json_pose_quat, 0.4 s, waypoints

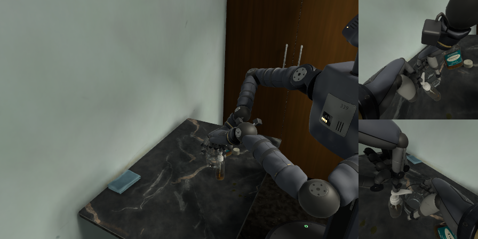R 462 -266 839, 23 32 -92, 91 -41 9, 74, tips 15 0 126, 21 91 126, 4 86 126, -12 84 121, -27 85 109. L 458 -203 905, -1 -27 -96, -45 86 -23, 0, tips 21 -44 80, 17 -48 125, 6 -44 75, -10 -40 66, -22 -39 60. Camera 819 651 1542, -19 -86 -47, -97 24 -5
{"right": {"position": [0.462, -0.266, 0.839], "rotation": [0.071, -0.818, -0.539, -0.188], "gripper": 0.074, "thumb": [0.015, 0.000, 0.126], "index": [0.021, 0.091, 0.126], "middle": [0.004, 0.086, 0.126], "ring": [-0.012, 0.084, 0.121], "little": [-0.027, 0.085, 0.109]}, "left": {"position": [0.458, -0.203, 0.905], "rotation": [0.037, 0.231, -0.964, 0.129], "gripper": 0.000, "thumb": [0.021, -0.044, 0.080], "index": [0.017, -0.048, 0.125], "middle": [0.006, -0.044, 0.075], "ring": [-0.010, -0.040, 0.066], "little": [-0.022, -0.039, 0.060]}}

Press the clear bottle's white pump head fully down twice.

{"right": {"position": [0.461, -0.266, 0.841], "gripper": 0.060, "thumb": [0.015, 0.018, 0.128], "index": [0.020, 0.080, 0.127], "middle": [0.004, 0.072, 0.123]}, "left": {"position": [0.458, -0.203, 0.906], "rotation": [0.037, 0.231, -0.964, 0.127], "index": [0.017, -0.046, 0.124], "ring": [-0.010, -0.040, 0.067], "little": [-0.022, -0.038, 0.060]}}
